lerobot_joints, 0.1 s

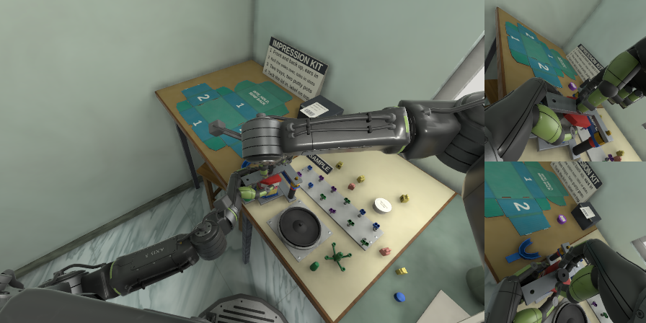R joints 93 12 -100 108 57 -95 115, 446 8 120, -1 0 -100, 95 -30 -1, 25, tips 14 27 124, 24 67 125, 6 66 125, -9 41 57, -22 41 51. L joints 8 30 -54 120 -44 -46 151, 442 13 76, 55 -81 -20, -82 -57 0, 28, tips 14 -17 124, 14 -75 125, 6 -45 63, -10 -43 56, -22 -42 51. Torso joints 446. Base. Camera 98 15 560, 63 11 -77, 17 -98 0
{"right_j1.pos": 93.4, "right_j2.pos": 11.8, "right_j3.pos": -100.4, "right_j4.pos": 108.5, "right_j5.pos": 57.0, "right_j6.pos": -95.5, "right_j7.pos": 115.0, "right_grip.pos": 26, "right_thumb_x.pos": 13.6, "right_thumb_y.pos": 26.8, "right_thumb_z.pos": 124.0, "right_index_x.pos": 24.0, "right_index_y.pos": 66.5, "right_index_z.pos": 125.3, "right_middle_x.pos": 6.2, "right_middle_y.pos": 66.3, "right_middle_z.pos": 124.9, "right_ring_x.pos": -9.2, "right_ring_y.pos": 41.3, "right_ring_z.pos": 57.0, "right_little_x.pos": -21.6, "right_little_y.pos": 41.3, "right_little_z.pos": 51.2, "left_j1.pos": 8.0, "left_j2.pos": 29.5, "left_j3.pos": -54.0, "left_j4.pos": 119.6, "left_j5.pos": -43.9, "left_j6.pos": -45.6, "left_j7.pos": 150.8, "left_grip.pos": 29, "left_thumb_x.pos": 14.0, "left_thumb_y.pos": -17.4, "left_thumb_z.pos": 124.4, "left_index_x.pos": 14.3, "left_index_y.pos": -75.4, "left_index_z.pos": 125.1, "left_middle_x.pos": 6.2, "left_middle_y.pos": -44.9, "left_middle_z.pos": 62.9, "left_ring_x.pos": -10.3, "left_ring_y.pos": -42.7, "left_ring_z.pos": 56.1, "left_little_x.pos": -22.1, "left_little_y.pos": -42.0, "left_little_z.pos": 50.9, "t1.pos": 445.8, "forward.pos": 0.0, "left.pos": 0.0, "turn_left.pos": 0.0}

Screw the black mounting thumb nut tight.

{"right_j1.pos": 94.8, "right_j2.pos": 20.0, "right_j3.pos": -102.4, "right_j4.pos": 114.4, "right_j5.pos": 52.5, "right_j6.pos": -78.9, "right_j7.pos": 93.8, "right_grip.pos": 28, "right_thumb_x.pos": 13.6, "right_thumb_y.pos": 25.0, "right_thumb_z.pos": 124.0, "right_index_x.pos": 23.9, "right_index_y.pos": 67.1, "right_index_z.pos": 125.3, "right_middle_x.pos": 6.2, "right_middle_y.pos": 66.8, "right_middle_z.pos": 124.8, "right_ring_x.pos": -9.2, "right_ring_y.pos": 41.3, "right_ring_z.pos": 57.0, "right_little_x.pos": -21.3, "right_little_y.pos": 40.8, "right_little_z.pos": 51.8, "left_j1.pos": 7.9, "left_j2.pos": 29.4, "left_j3.pos": -54.1, "left_j4.pos": 119.3, "left_j5.pos": -44.3, "left_j6.pos": -45.4, "left_j7.pos": 151.0, "left_grip.pos": 13, "left_thumb_x.pos": 15.0, "left_thumb_y.pos": -46.4, "left_thumb_z.pos": 116.4, "left_index_x.pos": 18.4, "left_index_y.pos": -46.5, "left_index_z.pos": 117.1, "left_middle_x.pos": 6.2, "left_middle_y.pos": -45.0, "left_middle_z.pos": 62.8, "left_ring_x.pos": -10.7, "left_ring_y.pos": -42.2, "left_ring_z.pos": 55.9, "left_little_x.pos": -21.7, "left_little_y.pos": -42.0, "left_little_z.pos": 50.8, "t1.pos": 446.4, "forward.pos": 0.0, "left.pos": 0.1, "turn_left.pos": 0.0}
